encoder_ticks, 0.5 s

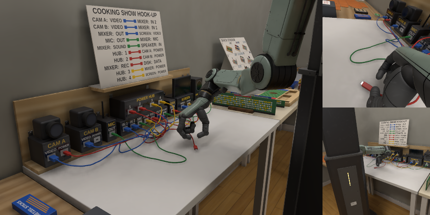R joints 95 7 77 37 -99 -77, 177 -340 31, 3 36 -93, 98 -17 -3, 10, tips 22 36 129, 23 77 131, 8 52 89, -13 49 80. Torso joints 821. Base. Camera 624 500 426, -33 -90 -27, -94 35 -1
3126,2126,2922,2473,927,1174,10,22,36,129,23,77,131,8,52,89,-13,49,80,821,0,0,2048

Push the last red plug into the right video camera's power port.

3126,2126,2865,2469,973,1140,10,22,36,129,23,77,131,8,53,90,-13,49,80,821,0,0,2048
